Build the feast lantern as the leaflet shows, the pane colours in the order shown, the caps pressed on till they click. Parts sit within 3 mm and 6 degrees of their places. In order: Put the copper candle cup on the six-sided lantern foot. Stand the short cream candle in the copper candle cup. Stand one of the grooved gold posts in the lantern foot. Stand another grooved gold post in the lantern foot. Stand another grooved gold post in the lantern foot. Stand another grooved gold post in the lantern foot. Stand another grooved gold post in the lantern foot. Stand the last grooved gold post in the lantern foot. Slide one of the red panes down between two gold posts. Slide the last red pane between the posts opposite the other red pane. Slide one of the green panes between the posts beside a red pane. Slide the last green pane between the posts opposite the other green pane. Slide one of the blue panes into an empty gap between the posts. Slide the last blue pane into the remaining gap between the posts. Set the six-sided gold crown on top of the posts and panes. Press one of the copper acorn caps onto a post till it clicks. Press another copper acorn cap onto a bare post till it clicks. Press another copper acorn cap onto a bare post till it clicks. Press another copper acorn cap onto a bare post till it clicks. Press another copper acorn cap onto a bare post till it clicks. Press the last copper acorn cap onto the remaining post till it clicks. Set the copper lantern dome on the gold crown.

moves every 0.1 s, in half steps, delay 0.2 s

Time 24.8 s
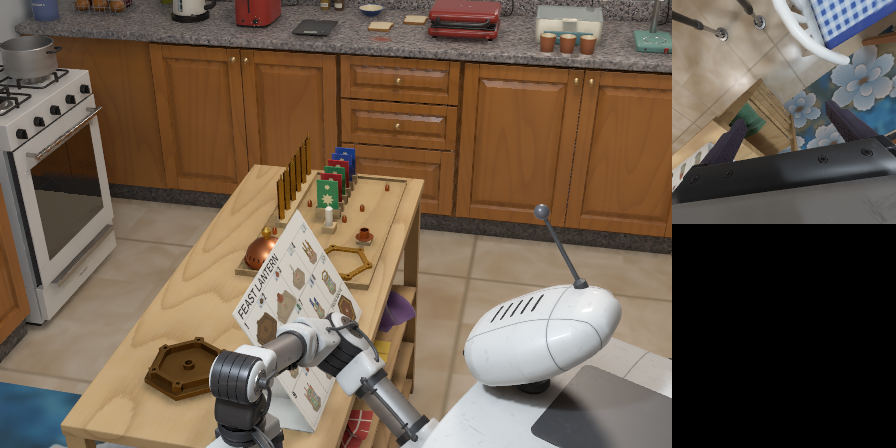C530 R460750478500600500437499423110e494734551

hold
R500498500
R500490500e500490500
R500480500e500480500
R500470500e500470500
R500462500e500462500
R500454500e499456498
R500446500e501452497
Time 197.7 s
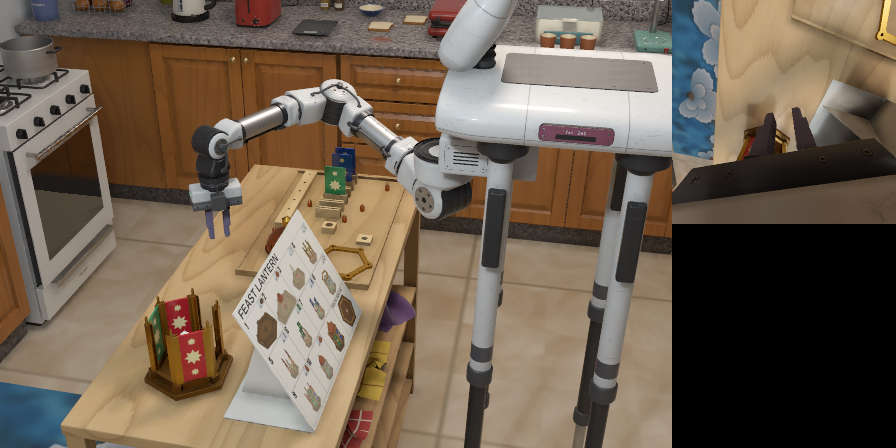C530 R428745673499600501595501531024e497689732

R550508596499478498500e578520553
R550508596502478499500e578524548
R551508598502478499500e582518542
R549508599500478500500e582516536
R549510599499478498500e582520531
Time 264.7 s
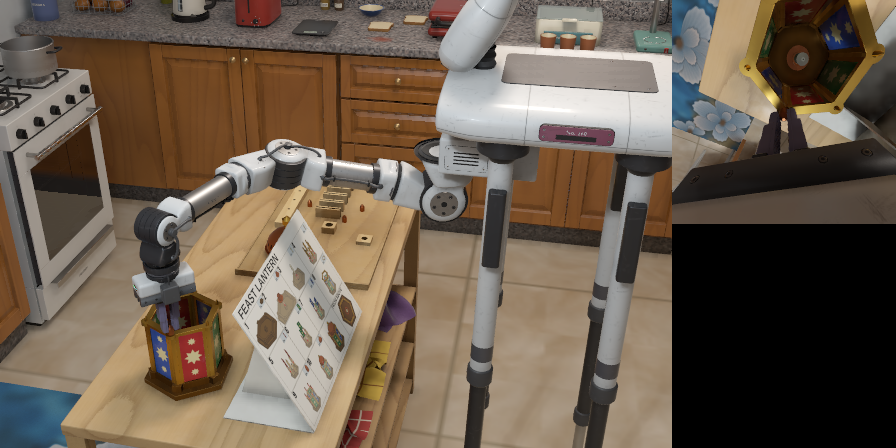C530 R410753592499600501588501548011e467698663

hold
hold
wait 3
R500504500
R500508500500500500515
hold
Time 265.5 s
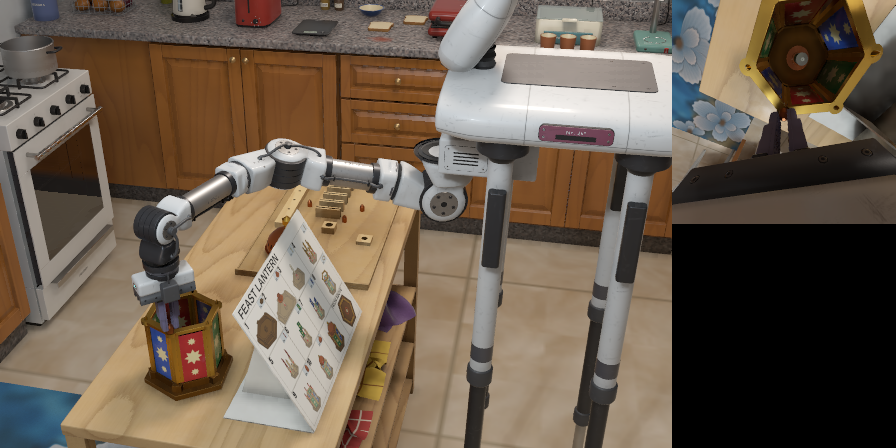C530 R410752592499600501588501548011e467697663

R500502500
hold
hold
hold
hold
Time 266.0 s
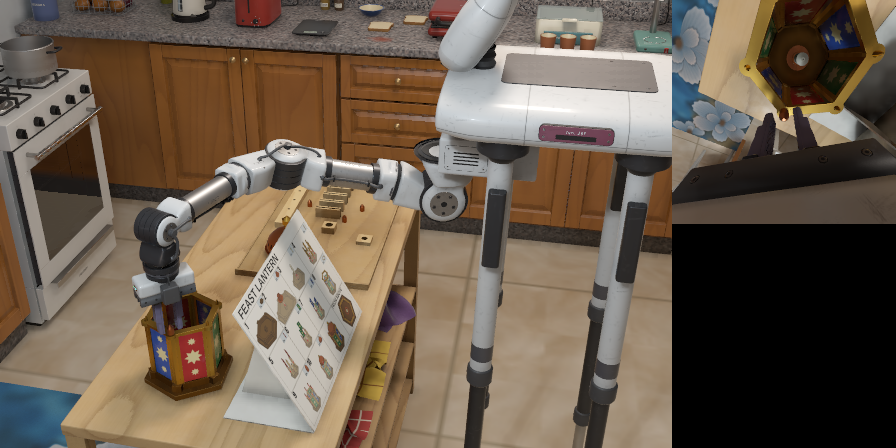C530 R410753592499600501588501548026e467698663

hold
R500484500
R502468504
R507450523500496500500
R516444550500494500504
R525458576500490500500
R530480596500486500500
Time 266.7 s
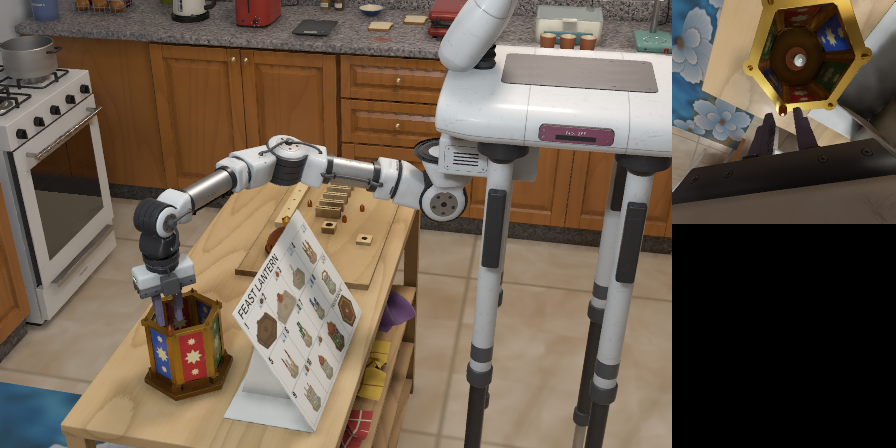C530 R411747594499600501587501549026e467695664

R533498603499486498500e518492614
R534506605501486497500e523500609
R534514605501486497500
R536516604499486498500
R536518604499486498500
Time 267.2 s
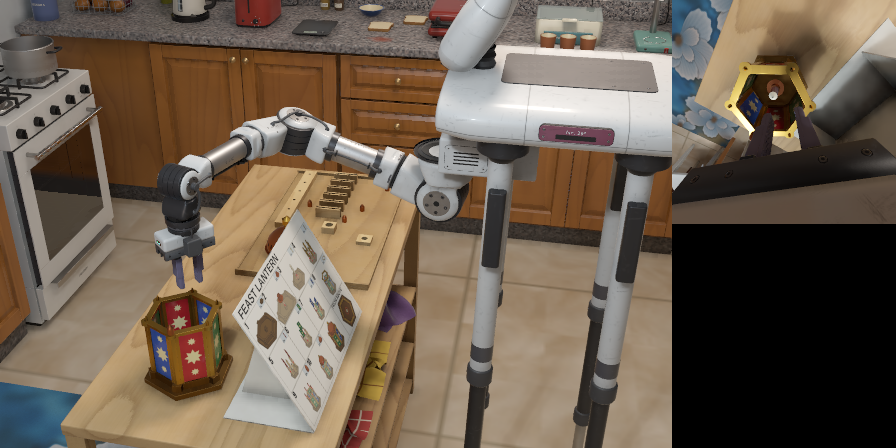C530 R419742618499600501581501559030e472689691

R533518603500486500500
R533518603502486499500
R533518603501486497500
R533518601499486498500
R533518601500486500500
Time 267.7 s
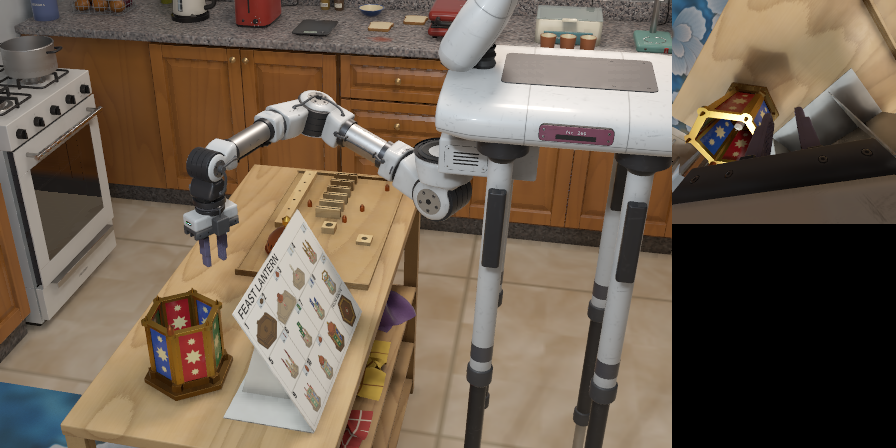C530 R428746646498600501573501569030e484690717

R535518602500486500500
R535518602499486498500
R533518601501486497500e570522560
R533518601502486499500e572524555
R533518601500486500500
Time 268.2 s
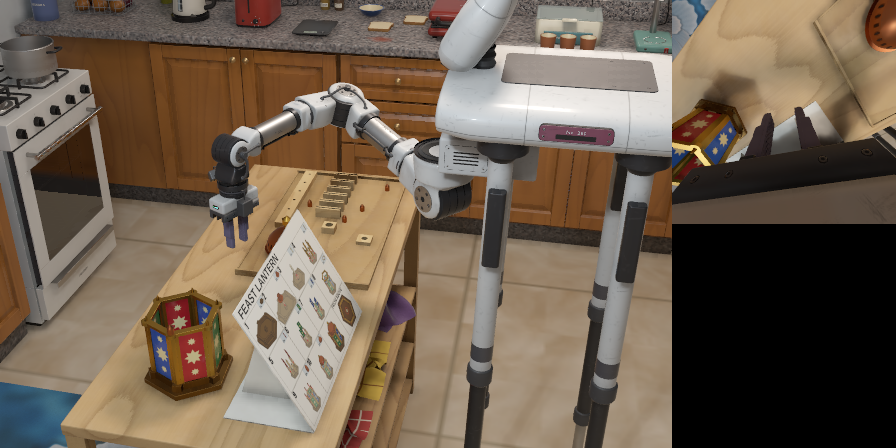C530 R437751674499600500563501578030e502693738

R533516603500486500500
R533516601500486500500
R531518602502486499500
R533518601502486499500
R533518603500486500500
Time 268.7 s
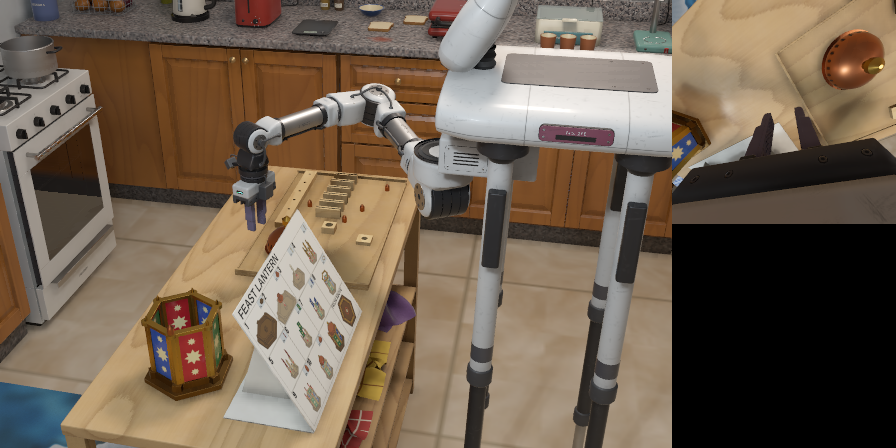C530 R446756702499600500552501586030e523699751

R533516603500486500500
R531518602500486500500
R533520601500486500500
R533522601502488499500
R532526599502488499500
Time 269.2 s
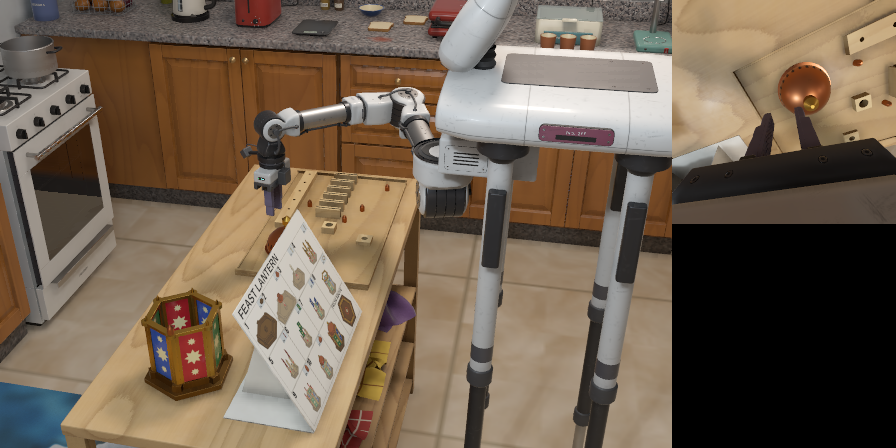C530 R455761729499600500540500592030e542704757

R529534596500486500500
R527548593500486500500
R526560584500488500500e528542504
R520570565500492500500
R514576546500494500500
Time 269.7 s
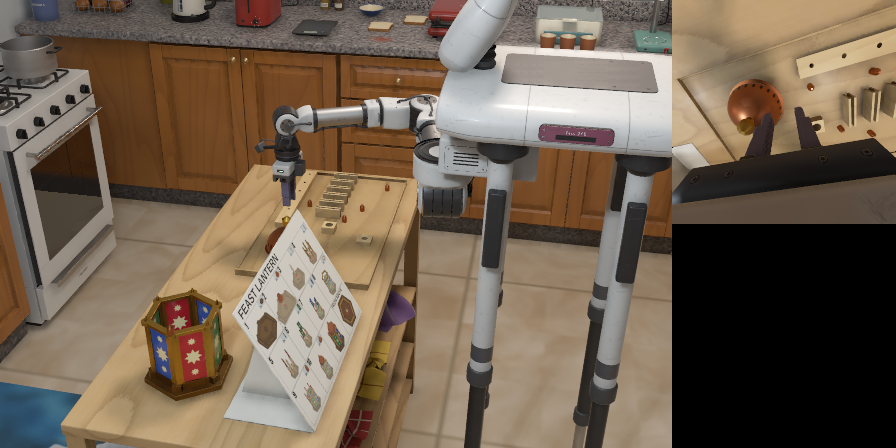C530 R464770756500600500528500596030e555710758

R507564523
R501544508
R501520502
R500506500
hold
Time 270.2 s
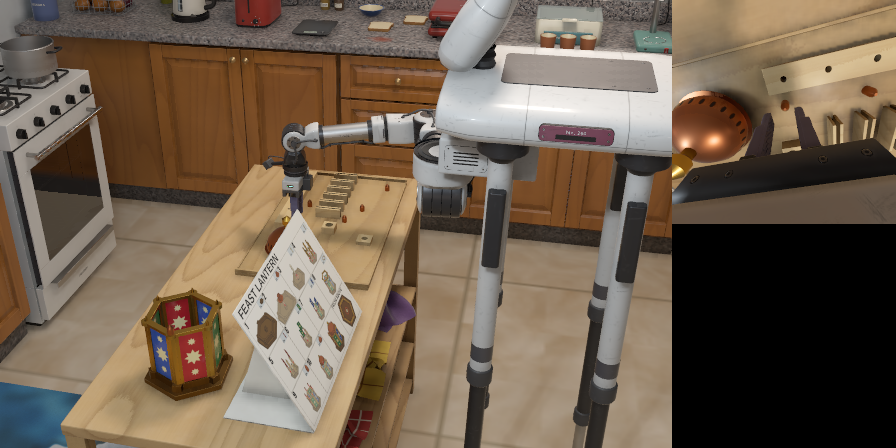C530 R467786767500600499523501597030e557720759

hold
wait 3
R498510501
R496520502502500499500
R498524501
R498518501
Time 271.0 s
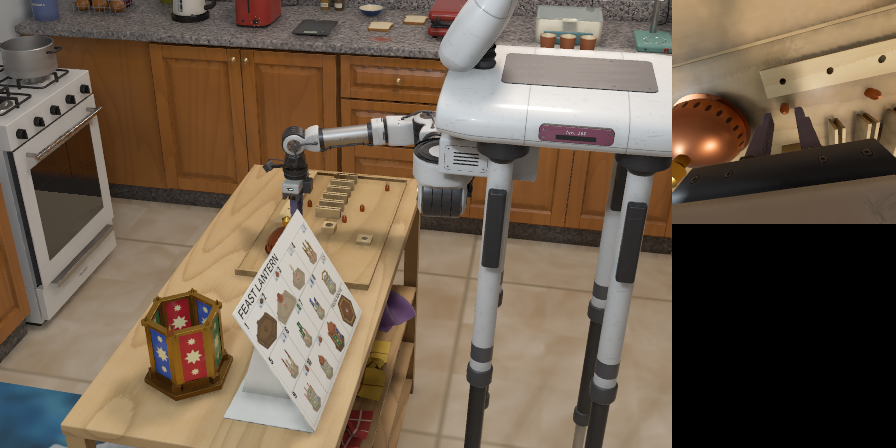C530 R467789767500600500523500597030e557721759

R500510500
hold
hold
R500500500500500500470
hold
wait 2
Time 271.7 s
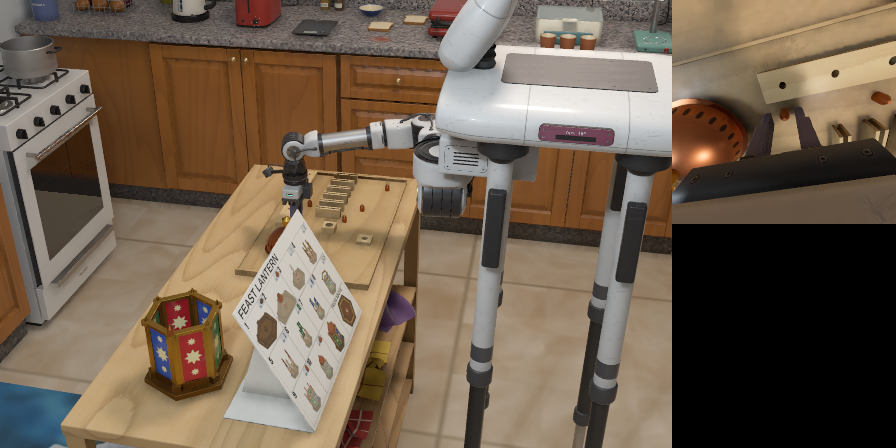C530 R467792767500600501523499597030e557722759

hold
hold
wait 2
R500484500
R499464498
R495438489
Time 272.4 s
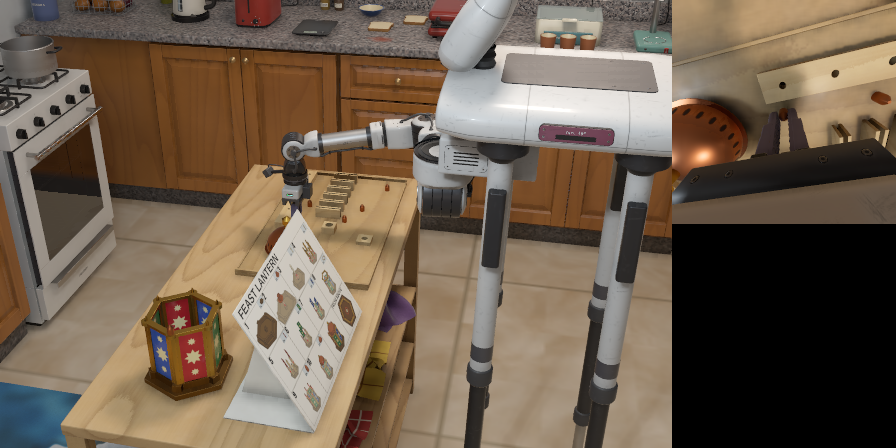C530 R467792767500600501523499597013e557722759

R490422476
R481418454
R473424433
R465438419
R461452410
